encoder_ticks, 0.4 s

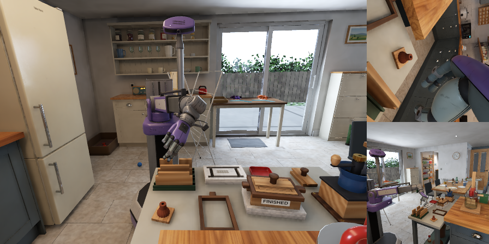R joints -17 98 150 -46 -75 15, 745 61 151, -7 -59 -80, 99 -13 1, 32, tips 15 24 122, 23 71 123, 6 71 123, -9 31 79, -18 32 70. Torso joints 579. Base. Camera 1366 70 458, -96 8 -28, 9 100 -2
1855,3166,150,1529,1196,2221,32,15,24,122,23,71,123,6,71,123,-9,31,79,-18,32,70,579,0,0,2048

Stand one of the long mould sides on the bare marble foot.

1837,3106,148,1510,1225,2260,32,15,24,121,23,71,123,6,72,123,-9,31,78,-18,32,70,579,0,0,2048
